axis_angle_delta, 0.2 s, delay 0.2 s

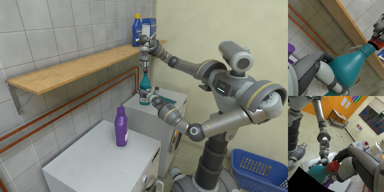R 394 -424 539, 0 1 -100, 31 95 1, 27, tips 13 18 104, 20 57 105, 5 58 105, -8 36 47, -19 35 43. L 401 -421 403, -42 -91 3, -91 42 1, 77, tips 11 10 103, 16 -82 106, 2 -79 106, -12 -79 103, -24 -78 91. Camera 788 597 910, -31 -83 -47, -94 34 3

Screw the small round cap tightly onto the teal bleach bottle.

right position: -0.1 0.0 -1.0; rotation: -0.39 -0.14 -0.91 0.1; gripper: 1.2; thumb: 0.1 1.4 -0.3; index: -0.1 -0.7 -0.2; middle: 0.0 -0.7 -0.2; ring: 0.0 0.0 0.0; little: 0.0 0.0 0.1
left position: 0.0 0.0 0.1; rotation: -0.75 0.62 -0.22 0.1; gripper: 6.3; thumb: 0.2 -4.6 0.0; index: 0.0 1.8 0.1; middle: 0.1 1.0 -0.1; ring: 0.1 0.8 0.1; little: 0.0 0.2 0.1
